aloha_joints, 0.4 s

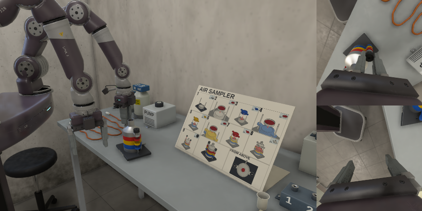R joints -24 20 24 121 0 15 87, 332 -67 148, 0 0 -100, 89 46 0, 92. L joints 3 22 37 95 0 26 -28, 424 210 130, -1 0 -100, 42 91 -1, 23. Torso joints 812. Base. Camera 556 -794 523, 1 95 -31, 100 -2 -3
[0.058, 0.393, 0.646, 1.652, 0.006, 0.456, -0.492, 0.25, -0.422, 0.355, 0.414, 2.106, 0.000, 0.262, 1.519, 0.98, 0.812, 0.000, 0.000, 0.000]

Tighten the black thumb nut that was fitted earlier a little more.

[0.058, 0.391, 0.647, 1.654, 0.007, 0.453, -0.523, 0.47, -0.422, 0.354, 0.414, 2.106, 0.000, 0.261, 1.518, 0.98, 0.812, 0.000, 0.000, 0.000]
